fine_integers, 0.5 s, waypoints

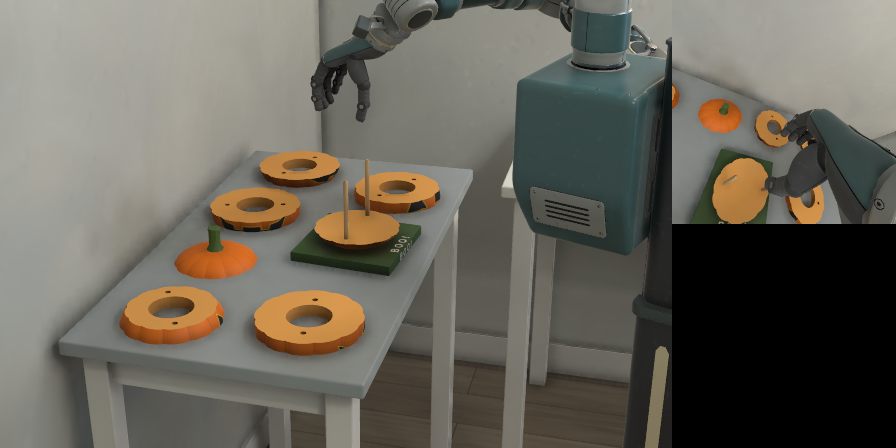R 534 -93 262, 7 4 -100, 100 1 7, 64, tips 15 7 125, 21 86 126, 4 87 125, -12 87 122, -27 89 109. Base. Camera -504 1350 841, 54 -74 -41, -81 -58 -2
53359,-9310,26215,21931,22182,1204,6440,1513,721,12463,2099,8634,12562,407,8687,12535,-1240,8742,12168,-2724,8901,10893,0,0,0

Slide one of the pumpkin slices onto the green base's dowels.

67537,-22655,22257,21685,22026,2189,6425,1534,744,12463,2094,8615,12562,406,8670,12534,-1244,8724,12167,-2715,8963,10917,7,-18,1
